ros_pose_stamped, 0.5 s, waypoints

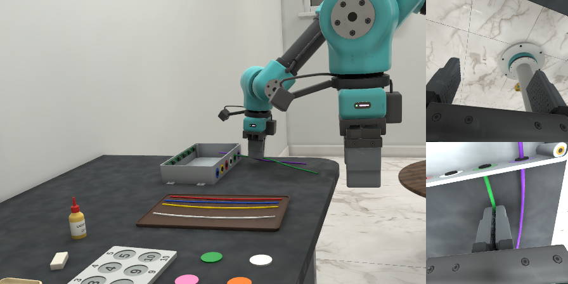R 778 -205 33, 10 -2 -99, -11 -99 1, 3. L 541 409 170, 0 0 -100, 0 -100 0, 94. Camera 573 1047 350, 24 -95 -21, -97 -23 -8
right_pose: {position: {x: 0.7777, y: -0.2055, z: 0.0326}, orientation: {x: 0.997, y: -0.053, z: 0.051, w: 0.006}}
right_gripper: {position: 0.0027}
left_pose: {position: {x: 0.5410, y: 0.4088, z: 0.1697}, orientation: {x: 1.000, y: 0.000, z: 0.001, w: 0.000}}
left_gripper: {position: 0.0940}

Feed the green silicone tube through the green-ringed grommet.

right_pose: {position: {x: 0.7827, y: -0.2056, z: 0.0276}, orientation: {x: 0.997, y: -0.052, z: 0.052, w: 0.006}}
right_gripper: {position: 0.0000}
left_pose: {position: {x: 0.5410, y: 0.4089, z: 0.1697}, orientation: {x: 1.000, y: 0.000, z: 0.000, w: 0.000}}
